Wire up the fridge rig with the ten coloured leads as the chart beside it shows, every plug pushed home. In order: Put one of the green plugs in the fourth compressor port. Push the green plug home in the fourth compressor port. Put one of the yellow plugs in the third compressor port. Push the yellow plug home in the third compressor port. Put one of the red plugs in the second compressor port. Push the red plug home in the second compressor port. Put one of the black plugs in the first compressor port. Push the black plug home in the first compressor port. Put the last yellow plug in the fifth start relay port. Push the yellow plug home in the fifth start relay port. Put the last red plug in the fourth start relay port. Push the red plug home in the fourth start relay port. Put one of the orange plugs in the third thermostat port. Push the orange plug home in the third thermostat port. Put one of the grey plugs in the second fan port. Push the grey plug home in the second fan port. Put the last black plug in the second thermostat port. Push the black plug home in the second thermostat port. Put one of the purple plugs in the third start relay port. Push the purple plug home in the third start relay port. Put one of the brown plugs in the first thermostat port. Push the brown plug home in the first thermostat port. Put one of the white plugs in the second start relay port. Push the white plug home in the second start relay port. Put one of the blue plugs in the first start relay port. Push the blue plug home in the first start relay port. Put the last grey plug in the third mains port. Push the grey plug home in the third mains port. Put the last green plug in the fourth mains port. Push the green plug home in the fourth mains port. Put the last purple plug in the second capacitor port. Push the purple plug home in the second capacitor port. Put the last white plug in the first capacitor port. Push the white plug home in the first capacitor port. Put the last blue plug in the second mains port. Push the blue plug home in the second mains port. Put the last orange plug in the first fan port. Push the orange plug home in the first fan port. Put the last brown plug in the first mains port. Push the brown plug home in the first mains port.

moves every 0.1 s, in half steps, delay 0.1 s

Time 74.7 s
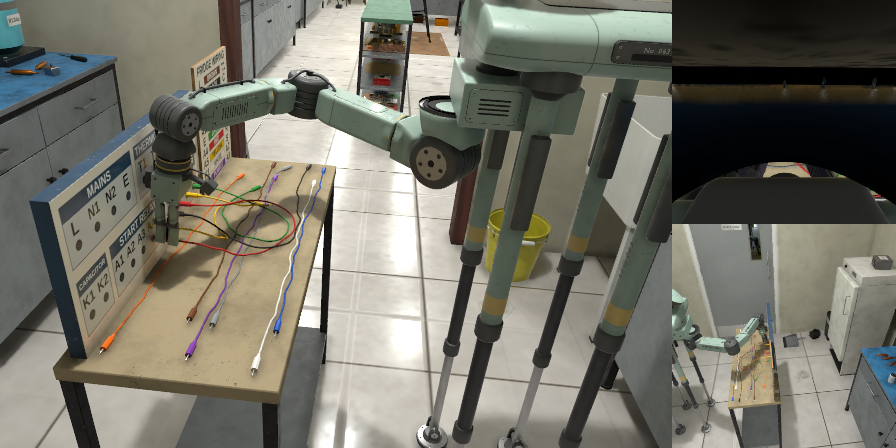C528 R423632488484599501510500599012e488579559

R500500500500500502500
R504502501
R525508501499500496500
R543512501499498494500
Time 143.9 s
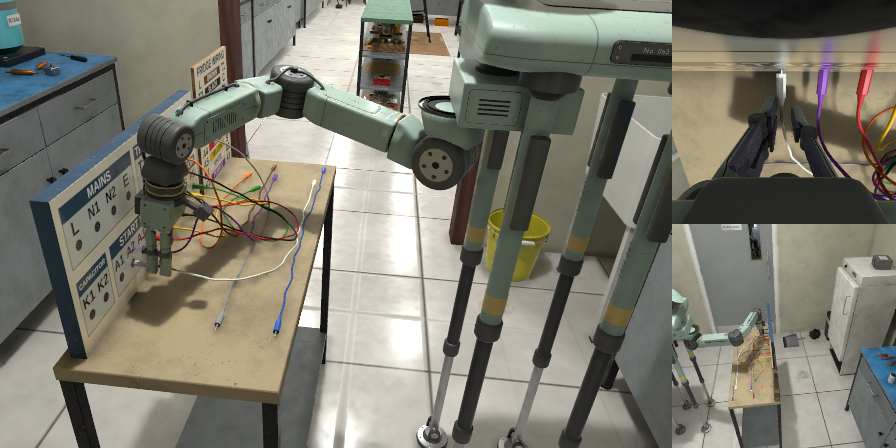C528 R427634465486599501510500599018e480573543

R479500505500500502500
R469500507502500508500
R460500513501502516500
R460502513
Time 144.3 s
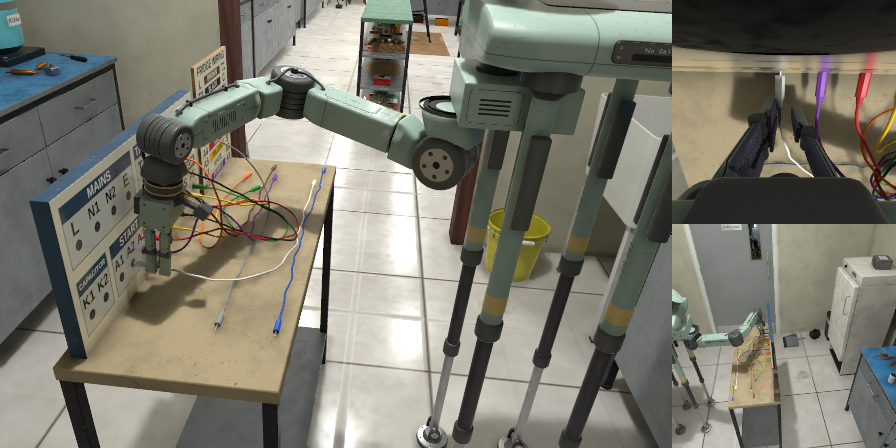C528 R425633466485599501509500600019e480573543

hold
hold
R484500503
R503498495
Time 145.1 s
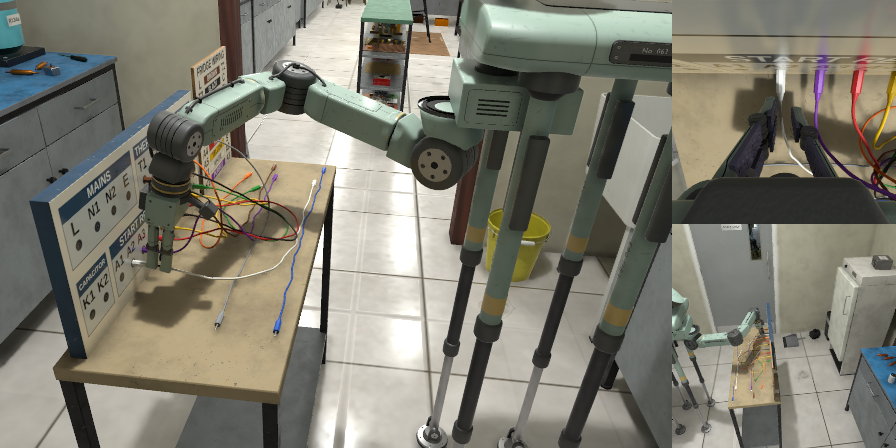C528 R427630465479598502510500600018e481570544

R562464482502464498500e511484514
R566476475503446497500e507498513
R571488470503436497500e505504511
R571498468501434496500e501508506
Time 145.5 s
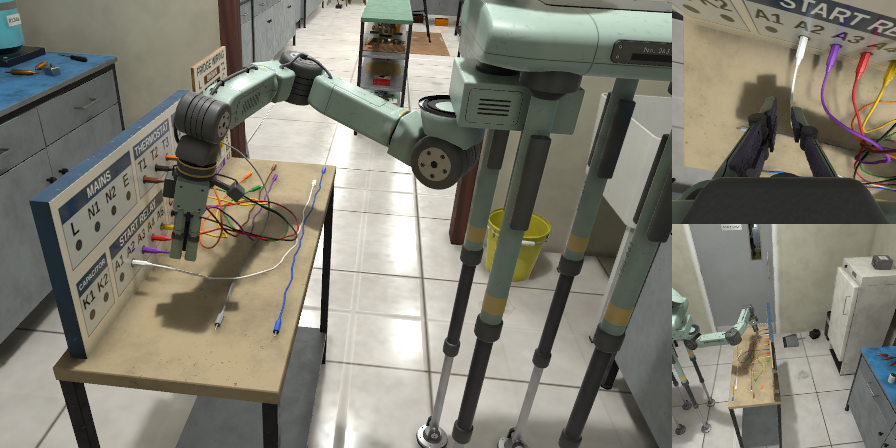C528 R441622461479598498483499599018e484567547

R570502466501432496500
R570504466503432495500
R572504466503430495500
R572506466503432495500e487520486
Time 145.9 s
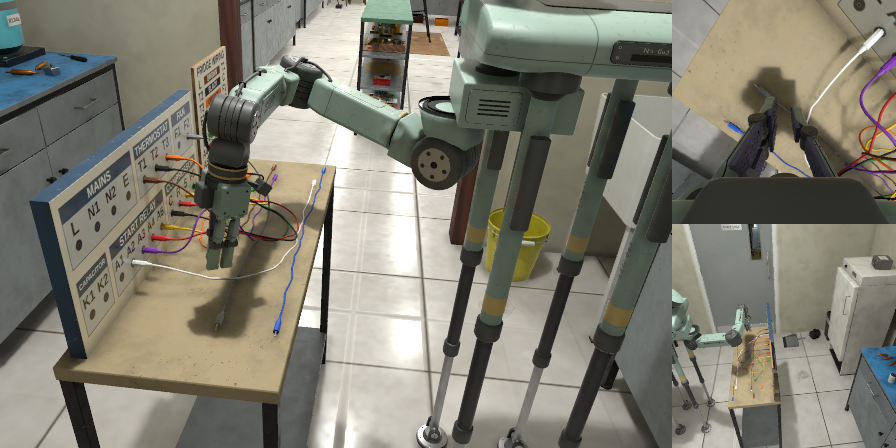C528 R456622453485598490437498578018e483569548

R573504468502432498500e488514482
R571504468502432498500e487514478
R565504471501440496500e486516474
R556504474501452496500
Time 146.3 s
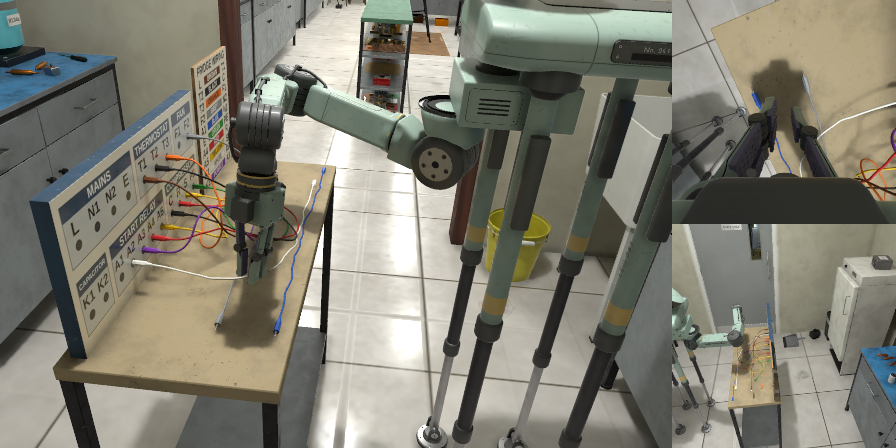C528 R472623446493599486407498536018e480573544

R541502481502468498500
R526500488502484500500
R513500495
hold
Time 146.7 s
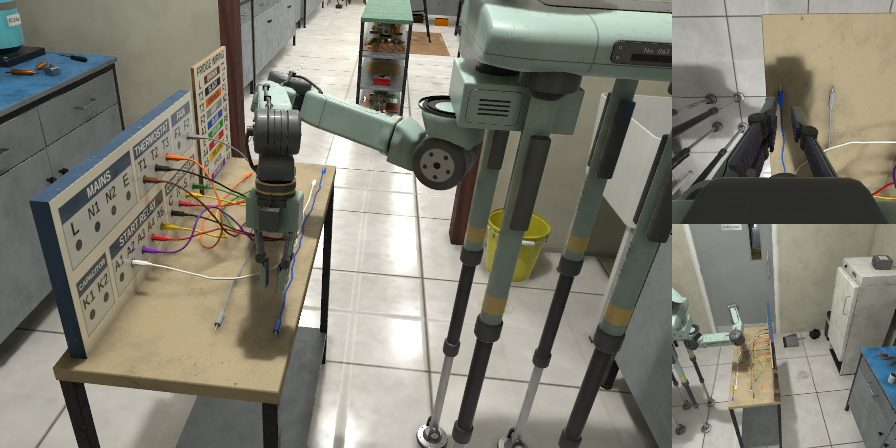C528 R481623441498599486401500511018e478575539

R500500500
hold
R500504500
R502520508500498500500
R503540514
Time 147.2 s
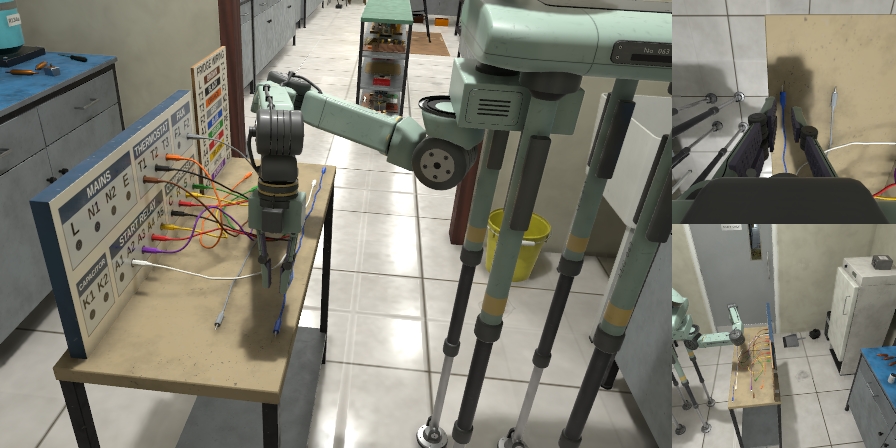C528 R482624441498599486401500511018e478575539

R501558516500498500500e502528520
R501568514500498500500e502532520
R502564508500498500500e500530510
R501554504500498500500e499526506
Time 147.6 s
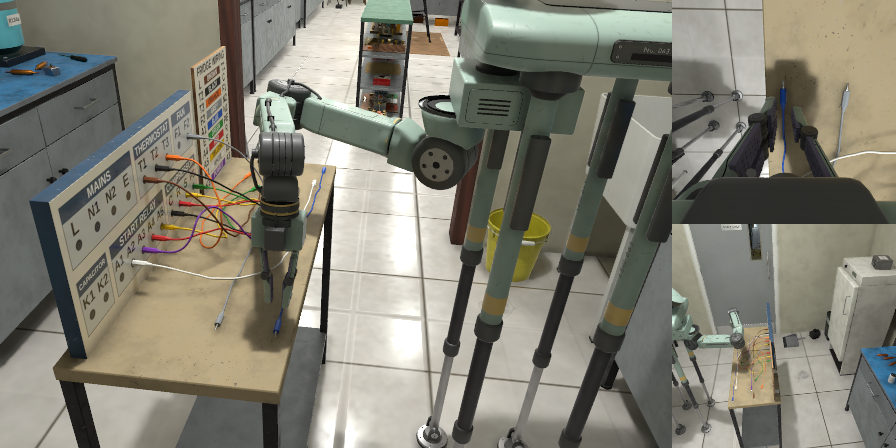C528 R482635444498599486400500509018e478581543

R500540500e498520502
R500526500e499516504
R500516500e500506498
R500508500
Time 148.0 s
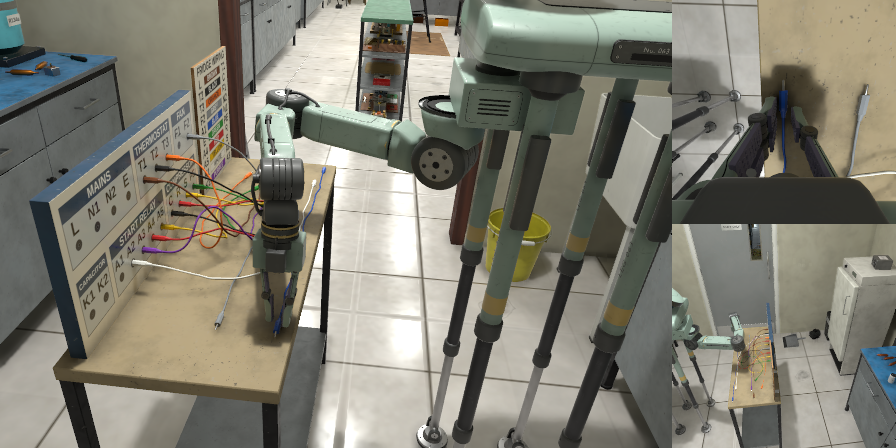C528 R482645445499599486400500508018e478586543

hold
R500502500500500500482
hold
hold
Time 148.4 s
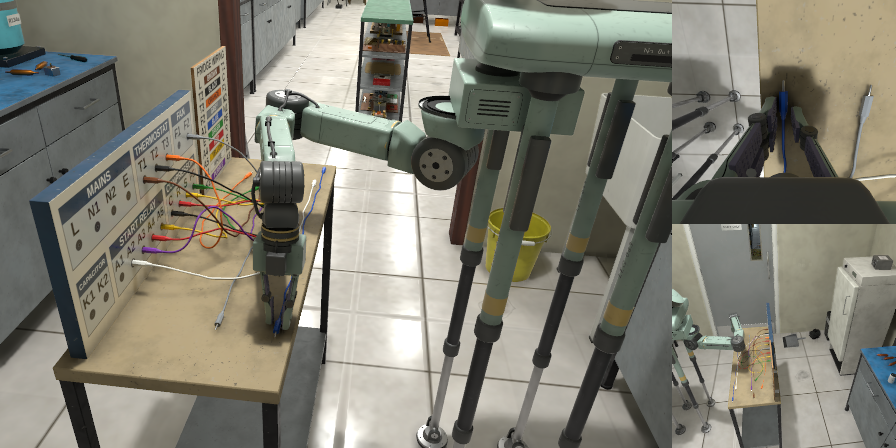C528 R482646445499599486400500508017e478586543

hold
hold
hold
hold
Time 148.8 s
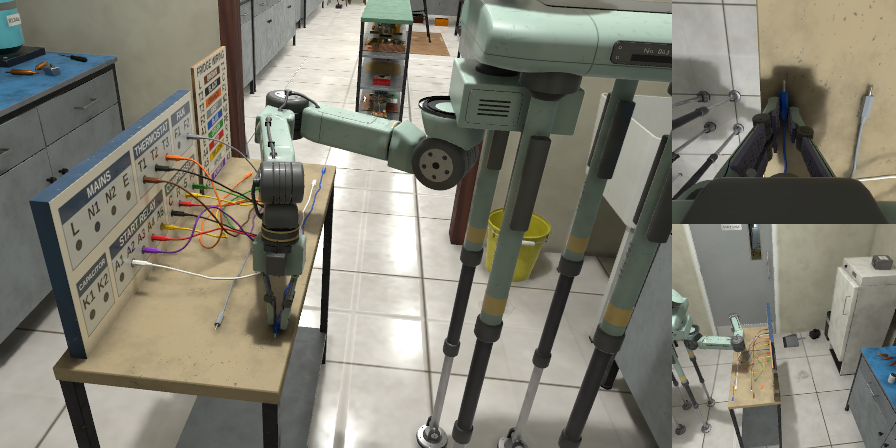C528 R482646445499599486400500508010e478586543

hold
R500478500
R498456500500504500500
R488436501500520500500
R472430504500536500500e507456503
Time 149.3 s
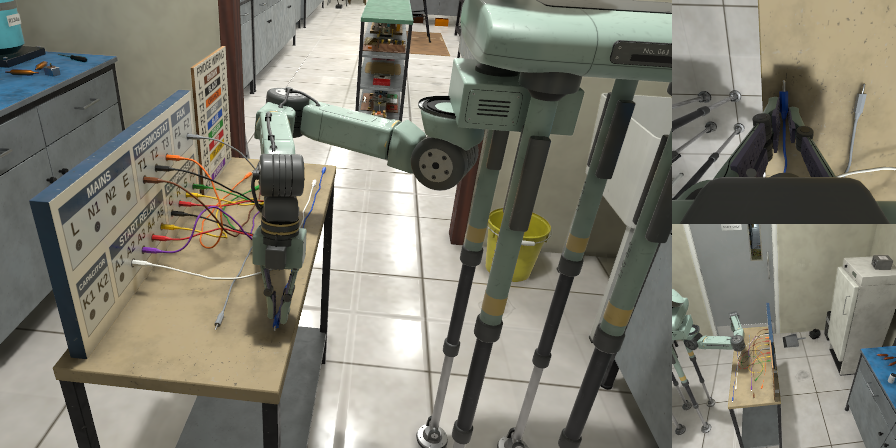C528 R482641445498599486400500510010e478584543

R452436506498550500500e510456506
R436450508498560500500e509462504
R422462509498566502500e508464500
R418472510498568502500e505470497
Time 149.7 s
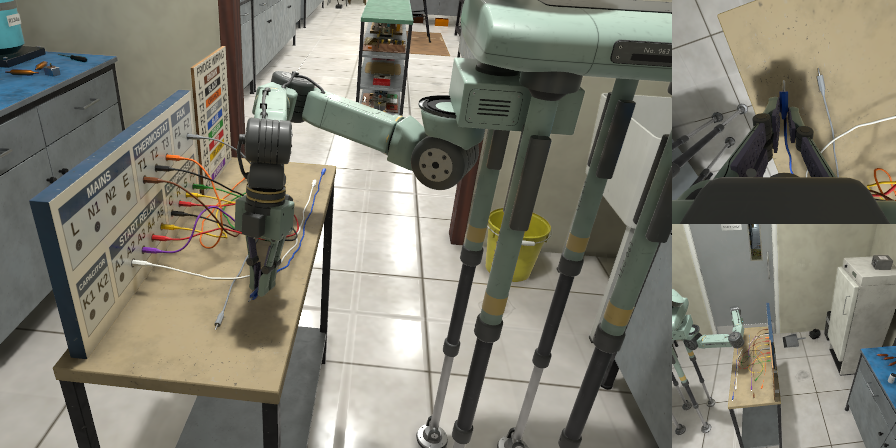C528 R473628446494599487410500544010e480575544

R417482512498568502500e504472491
R417488512500568502500
R415494512500568502500
R416502510498568502500
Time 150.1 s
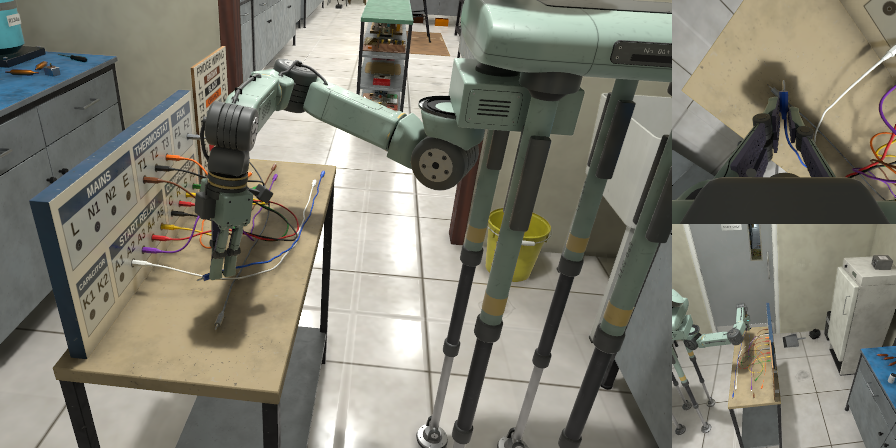C528 R454623449487599492444500583010e481569542

R423518511499566504500e493494477
R424532510499564504500e490500473
R434540506498554502500e488510474
R440542505498542502500
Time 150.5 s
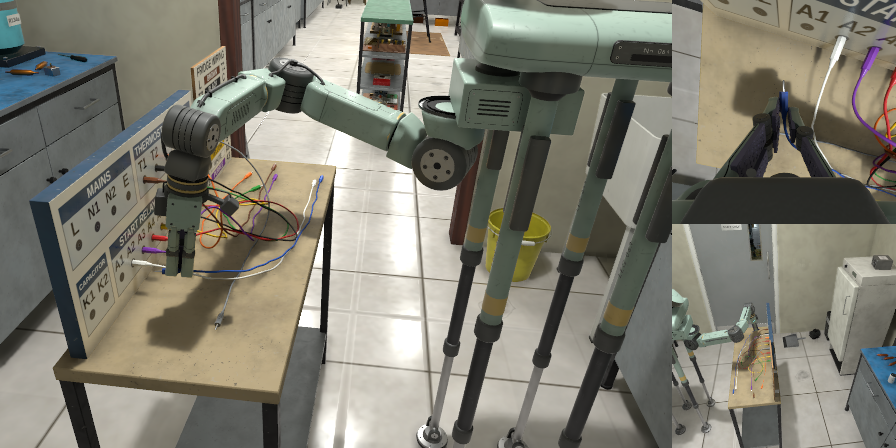C528 R437626452483599499491500600010e479569537

R450528505500524502500
R460512503
R472502502
R482500502
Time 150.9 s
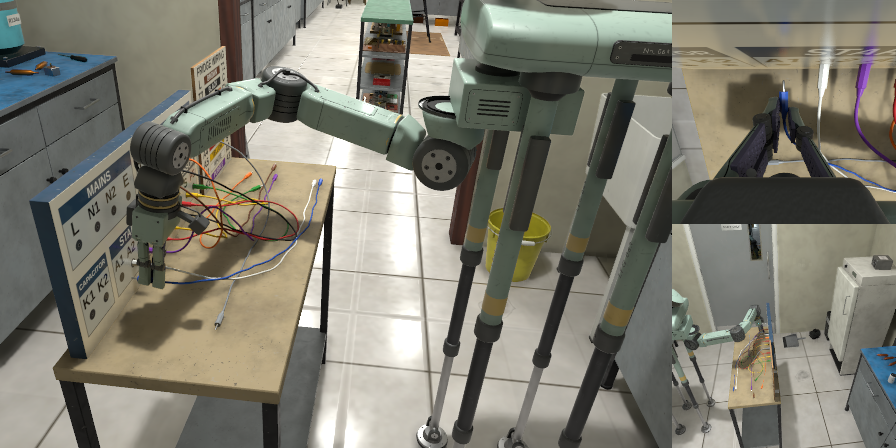C528 R425632453483599502511500599010e476572532

R486500501
R490500500
R490500500
R492500500500502500500
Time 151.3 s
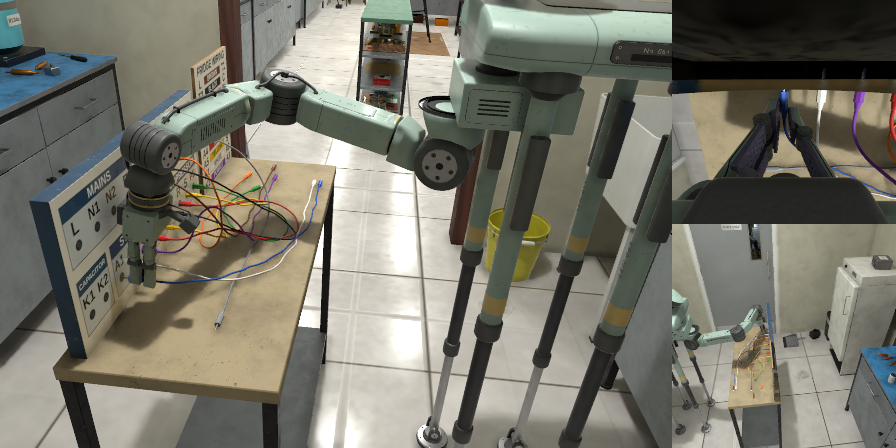C528 R422632453483598502511500599010e476573531

R494500501
hold
hold
R494500501
R492498502
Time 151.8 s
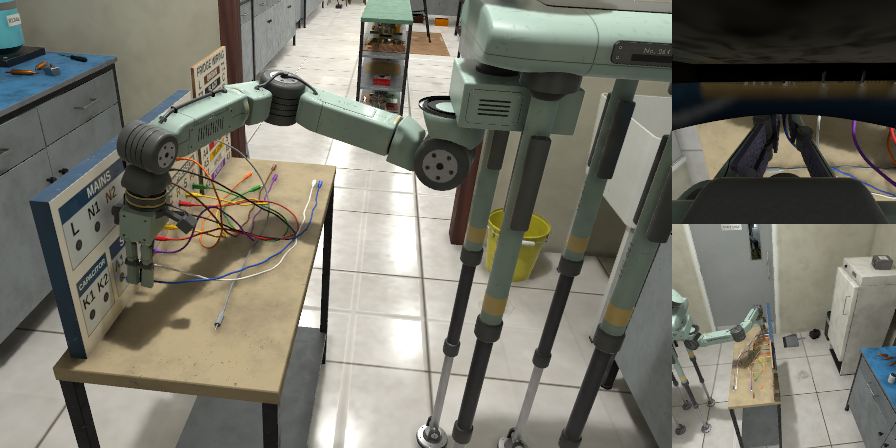C528 R421632453483599502512500599010e476573531

R488498503
R484498501498500502500
R482498504499500506500
R482500504500500508500
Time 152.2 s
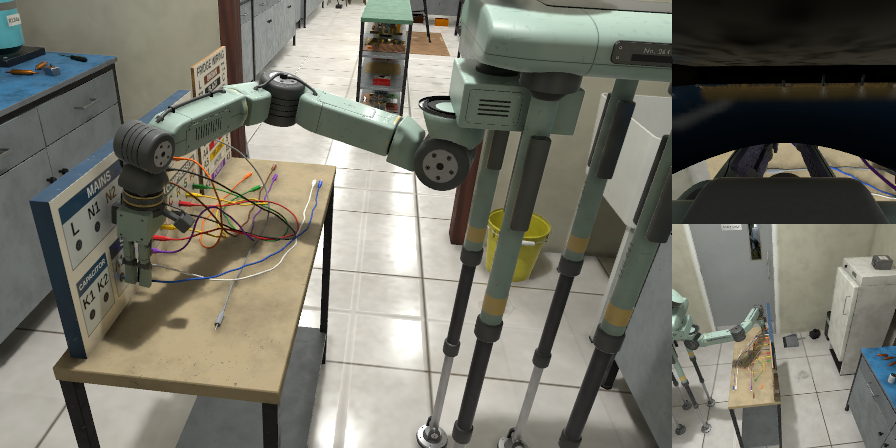C528 R420632453484599502512500599010e475573530

R486500503501500506500
R492498502500500502510e502492500
R494498501500500500508
hold
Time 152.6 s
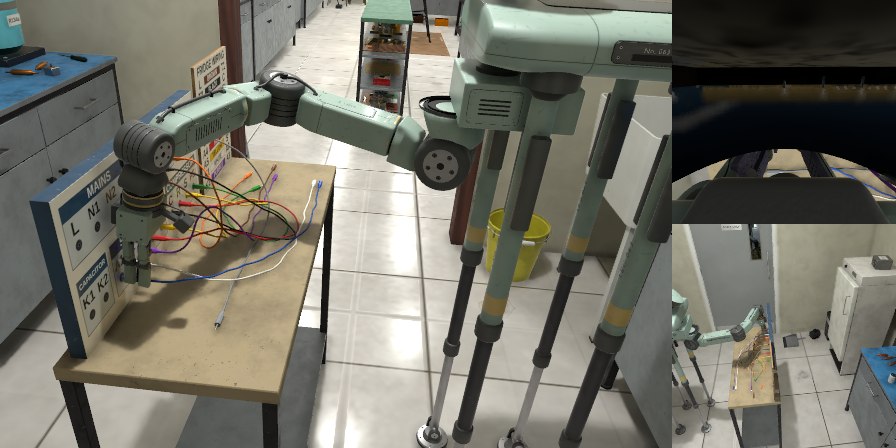C528 R420632453483599502511500599011e475573530

hold
R506500499
R525506501500500498500
R541512501499498494500
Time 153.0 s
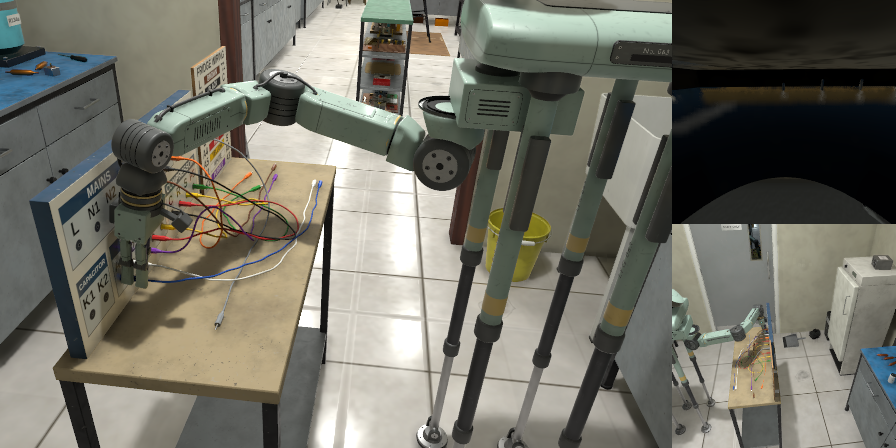C528 R420632453483599502511500599018e475573530

R531510503499498494500
R510504506
R493500508500500500500
R481500506500500502500
